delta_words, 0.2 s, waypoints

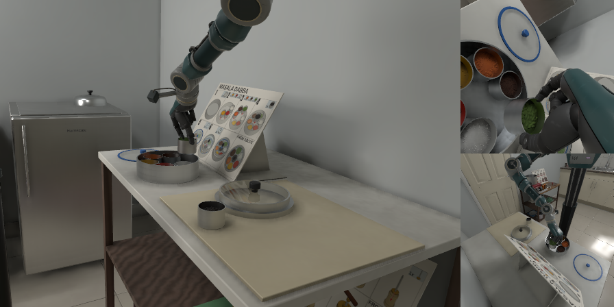R -121 228 1096, 28 95 15, -51 1 86, 36, tips 15 11 124, 15 78 125, 6 45 63, -10 42 56, -22 42 51. Base. Camera 340, 1 24 97, 100 -6 0

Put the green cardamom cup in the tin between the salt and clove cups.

R left 2 down 11 away 1 ccw 1 close 15t500513499i501488498m500500500r500499501l500500501 B500500500
